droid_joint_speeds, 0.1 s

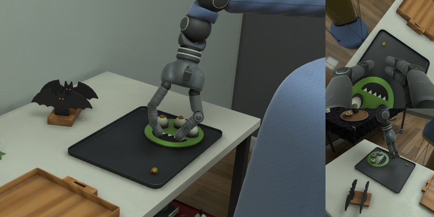R joints 99 28 -88 114 -72 26 119, 595 68 80, -26 33 -90, 48 86 18, 31, tips 0 -27 177, 15 26 178, -15 26 178. Torso joints 498. Camera -434 597 670, 82 -40 -42, -42 -91 6

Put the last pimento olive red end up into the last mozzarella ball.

[0.51, -0.56, -0.43, 0.22, 0.00, -0.25, 0.60, 0.80, 0.000, 0.000, 0.000, 0.000, 0.000, 0.000, 0.000, 0.000, 0.000, -0.005]
